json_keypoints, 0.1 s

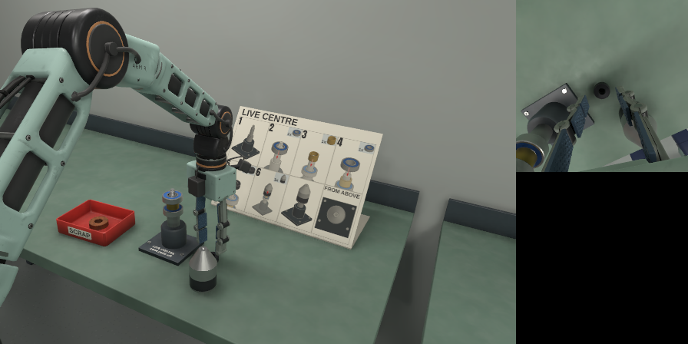R 604 68 59, 0 -1 -100, -26 -97 1, 51. Base. Camera -59 -362 582, 82 40 -41, 46 -89 5
{"arm": {"points": [604.3, 68.9, 179.2, 613.1, 102.1, 58.8, 594.8, 33.3, 59.6]}, "base": [0.0, 0.0, 0.000]}

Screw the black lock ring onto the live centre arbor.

{"arm": {"points": [605.3, 68.2, 162.9, 613.7, 100.2, 42.5, 596.0, 33.8, 43.3]}, "base": [0.0, -0.2, 0.000]}
